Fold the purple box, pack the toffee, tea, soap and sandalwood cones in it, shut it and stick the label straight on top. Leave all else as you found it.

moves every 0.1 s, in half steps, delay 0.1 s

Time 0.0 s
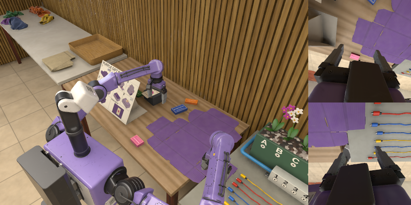C540 R556728392500600500577500436094e524704321 L495708508500600500577500436094e419664472

hold
R500496500 L500496500
R500488500e500488500 L500488500e500488500
R500474500e500474500 L500474500e500474500
R500458500e500458500 L500458500e500456500
R499444499e500448500 L497444500e500448500
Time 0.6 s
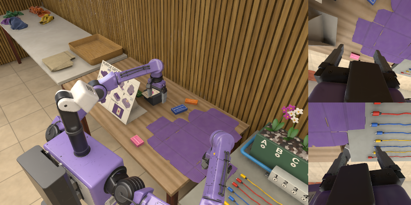C540 R556726392500600500577500436094e524700321 L495706508500600500577500436094e419661472

R499432499e501440501 L497432500e503448500
R500434500e501442501 L500434500e503448500
R500438500e501442501 L500440500e503446500
R499444501e500444500 L500444500e500446500
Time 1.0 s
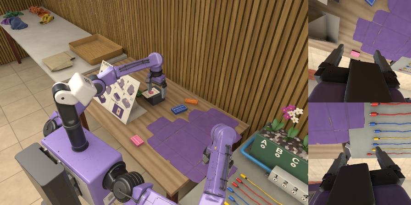C540 R556715392500600500577500436094e524691321 L494696508500600500577500436094e420652472

R499448501e500446500 L500448500e500444500
R499446501e500446500 L500446500e500444500
R500444500e500444500 L500444500e500444500
R500442500e500444500 L500442500e500444500
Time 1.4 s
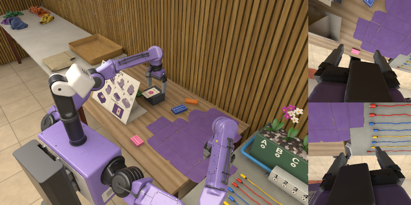C540 R556708392500600500577500436094e524684321 L495688508500600500577500436094e420645472

R500442500e500444500 L500442500e500444500
R500446500e500444500 L500444500e500444500
R500444500e500444500 L500444500e500442500
R499442499e500442500 L500444500e500442500
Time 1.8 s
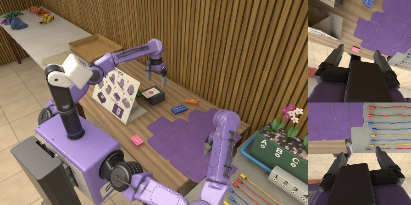C540 R556699392500600500577500436094e524675321 L495679508500600500577500436094e420636472

R499440499e500442500 L500442500e500442500
R499442499e500442500 L499442501e500442500
R500450500e499444499 L499448501e497440500
R500460500e499452499 L500460500e497444500
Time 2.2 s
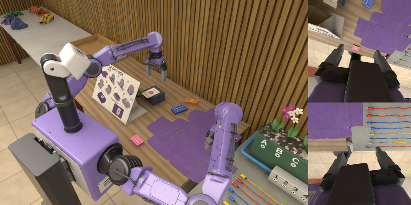C540 R556689392500600500577500436094e524666321 L495670508500600500577500436094e420627472

R499476501 L500476500e497462500
L500488500
hold
hold
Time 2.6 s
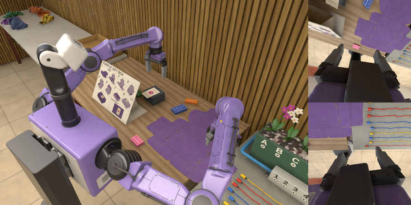C540 R556684392500600500577500436094e524660321 L495665508500600500577500436094e419620472

R500498500
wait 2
R500498500 B500500498
B502500487
B504500469
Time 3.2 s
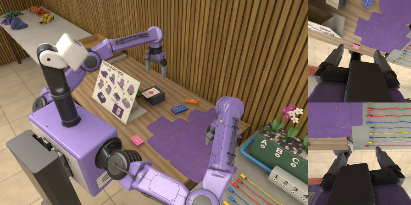C540 R556684392500600500577500436094e524660320 L495664508500600500577500436094e419620472

R503500497 L503500497 B506500451
R503502494 B507500441
B508500439
B507500445
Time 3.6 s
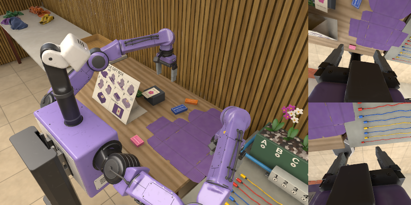C540 R557684371500600500566500425094e513660303 L514665495500600500566500425094e436620471

B505500458
B503500477
hold
R500498506 L497500506
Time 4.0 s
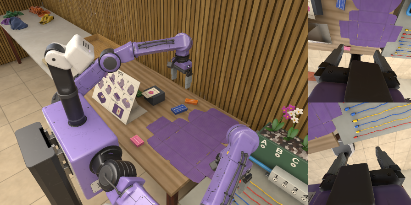C540 R556684356500600500558500418094e506660296 L526664484500600500558500418094e444620469

hold
hold
hold
L499498499
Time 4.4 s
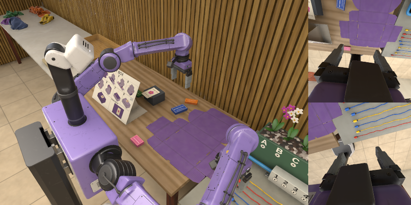C540 R556684357500600500558500419094e507660296 L525665485500600500558500419094e443620469

hold
hold
hold
L500500500
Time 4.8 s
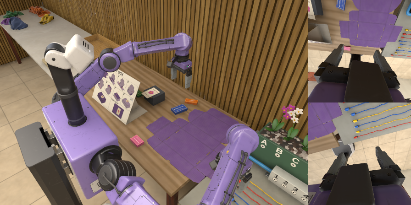C540 R556684357500600500558500419094e507660296 L525664485500600500558500419094e443620469

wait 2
L499504501
L493518510500496503500
L481546521498490510500e497506523
L468584533498484516500e495512541
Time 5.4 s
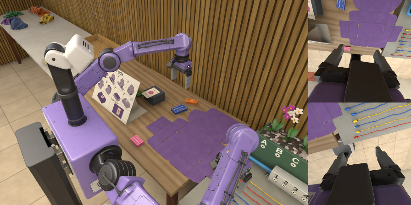C540 R556684357500600500558500419094e507660296 L525666486499600500559501419094e443620470

L452622543498480524500e490524559
L434654544499480528500e487530576
L419676537501480530500e480540589
L405688519502484526500e471546600
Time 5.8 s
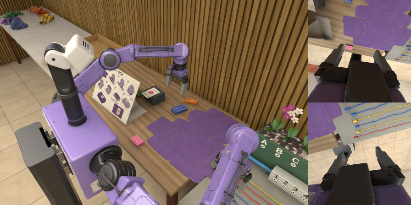C540 R556684357500600500558500419094e507660296 L517686492486599498567508426094e441624481

L400686499504490518500e463554605
L400674480504498510500e453562607
L409652460503504500500e446568602
L422626445502508487500e440570596
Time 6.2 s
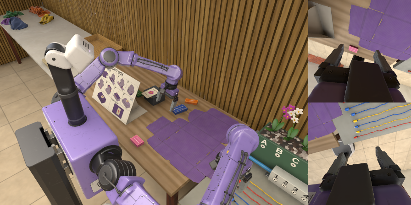C540 R556684357500600500558500419094e507660296 L503712493476597499570516430094e437631494

L438596435498510477500e436570586
L453568431496510470500e433564575
L466544433494508467500e437556561
L479524440494506467500e444548548
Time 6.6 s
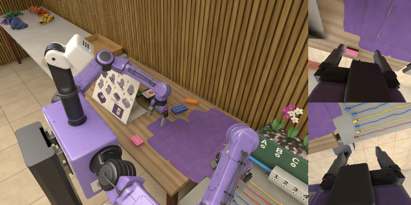C540 R556684357500600500558500419094e507660296 L492730484485599500568510427094e427642508

L487512452495504472500e455536534
L492504466495502480500e467526523
L496500482496502487500
hold
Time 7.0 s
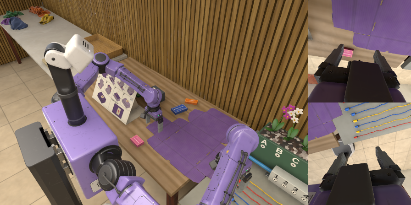C540 R556684357500600500558500419094e507660296 L489734475502600497566496425094e419649515

hold
L499500499
hold
hold
hold
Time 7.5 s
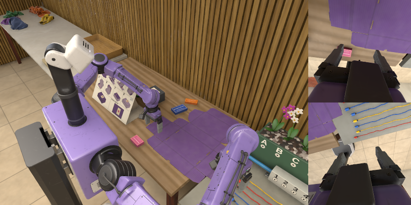C540 R556684357500600500558500419094e507660296 L488733474504600496566495425094e418649516

R501500501499498499500
R507502504499496496500
R515504510495490491500
R522508517493484487500
R531510526490478481500
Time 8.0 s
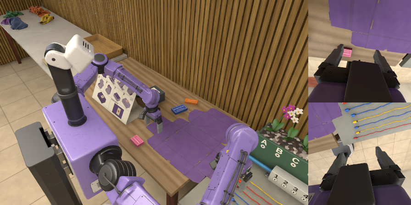C540 R557684358502600499560498420094e507659297 L488733474504600496566495425094e418649516

R536512535489470477500
R544514546489464471500
R548514559488456467500
R551516576488450464500
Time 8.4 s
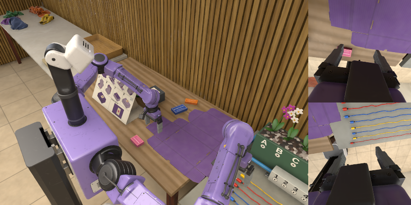C540 R563686362514599494570486430094e510657299 L488733474504600496566495425094e418649516

R550518596488442462500
R544524618489434460500
R535528641494426459500
R519532662498418460500
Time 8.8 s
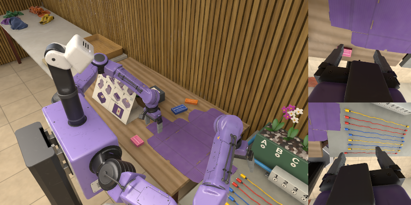C540 R571689376535594494583466455094e515652305 L488733474504600496566495425094e418649516

R506534677499410459500
R502532681500402453500
R504524677495392443500
R501516671491384433500
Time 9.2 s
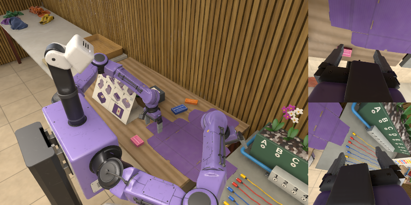C540 R574695403553584513584446497094e521649315 L488733474504600496566495425094e418649516

R484510668486376425500 L500500500
R466502663483370416500
R455486649478366399500
R449466626471362378500
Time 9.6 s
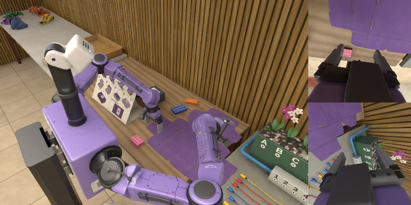C540 R573697430562563547543423547094e525650322 L488733474504600496566495425094e418649516

R437460602465362359500
R416466580461362346500
R388480563462364345500
R365492547466364349500
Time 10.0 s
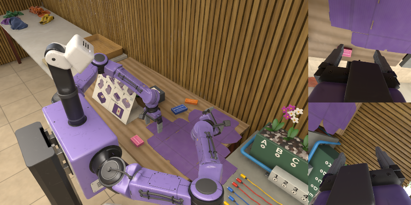C540 R565692448547535581446439557094e525652323 L488733474504600496566495425094e418649516

R351512527469366358500
R354536507469370366500e503494509
R372566482466376375500e504494513
R396588458463380383500e505494517
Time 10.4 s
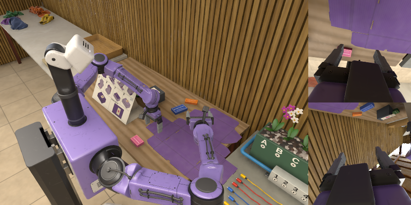C540 R542692455504531595401514500094e525651324 L488733474504600496566495425094e418649516

R422604436460384392500e505492517
R451610420457388400500e507492521
R478608408457394409500e507494521
R502600401455400416500e505490520
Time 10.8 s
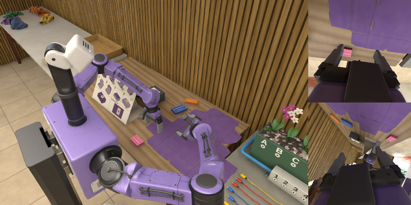C540 R528707447473558577446558438094e526650326 L488733474504600496566495425094e418649516

R523588397455408424500e504490516
R540576398456416431500e504490518
R550562402456424440500e504490518
R556546411459432448500e503490514
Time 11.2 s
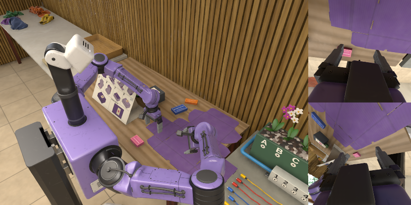C540 R530723429474587541518546413094e527648329 L488733474504600496566495425094e418649516

R558532419461440454500e503492514
R557522432465450461500e503494514
R551514443470458468500e501492510
R540508456476468475500e501496510
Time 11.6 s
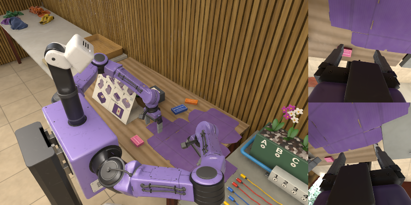C540 R538729418486597518551522417094e527648331 L488733474504600496566495425094e418649516

R530504468483478483500e500496503
R520502481489486488500e501500504
hold
R504500496
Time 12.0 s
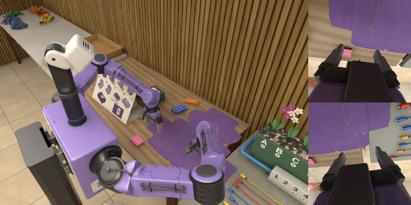C540 R543730412496600505566506425094e527647332 L488733474504600496566495425094e418649516

hold
hold
R500532500 L500530500
R500568500 L499560499500498500500e517534498
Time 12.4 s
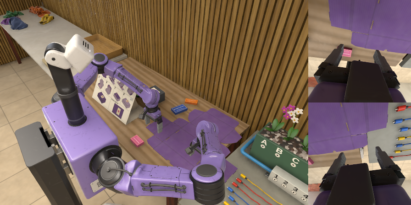C540 R544730411497600504566505425094e528647332 L489734474504600496566495425094e419649516

R500608500 L500596497e526552495
R499628501 L504612496e527558493
R497626503500500500500 L504610496e527558491
R493608504 L503594494e526552489
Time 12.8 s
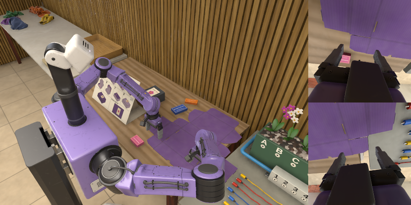C540 R544746411496600504566505425094e529652335 L489748474503600496566495425094e422655515

R493580504 L503568494e520540492
R493554504 L503546494e516526493
R496534504 L501532496
R499524501 L500524497
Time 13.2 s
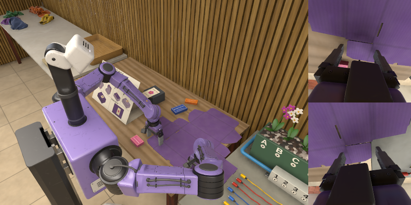C540 R543760412496600504566505425094e531659341 L489760473503600496566495425094e426663513

R500514500 L501514499
L500510500500500500500
hold
hold
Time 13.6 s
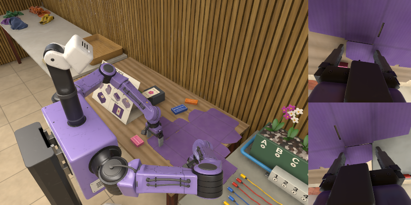C540 R543761412497600504566504425094e531659342 L489761473503600497566496425094e427663512

R494506506 L506506494
R488504511 L509504489
R484502515 L513504485
R483502517 L514502483
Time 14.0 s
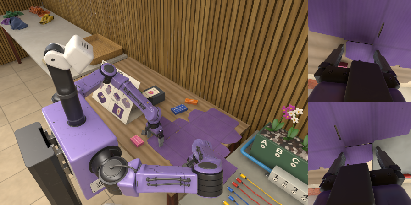C540 R542761413498600503566504425094e531659342 L490761472502600498566497425094e427663512

R488496514 L513498488
R494490508 L510492490e499502501
R494484508 L510484490e491500505
R491476508 L507476490
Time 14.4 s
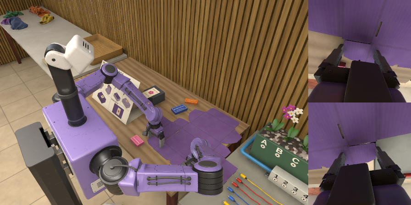C540 R541760414498600503566504425094e531659344 L491761471502600498566497425094e428663511

R488470511 L509468489
R487466512 L509464486
R484462515 L513460482
R483460519e499488499 L516460479
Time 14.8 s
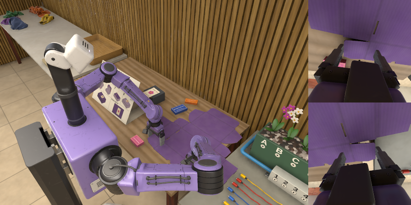C540 R541755415498600502566503425094e531655343 L491755471502600498566497425094e428660512

R480460522e499488499 L519460476
R480464522504500504500e499492496 L519464476
R490476510508500509500 L510474487490500490500
R504486496517500514500 L496484504483500486500
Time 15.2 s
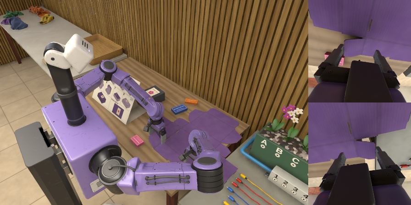C540 R539749417498600502566503425094e531653343 L493749469502600498566497425094e429657511

R520496478522500520500 L480496522478500480500e417524549
R529500467525500523500 L471500533476500478500e403528552
R525502471519500517500 L474502528481500483500
hold
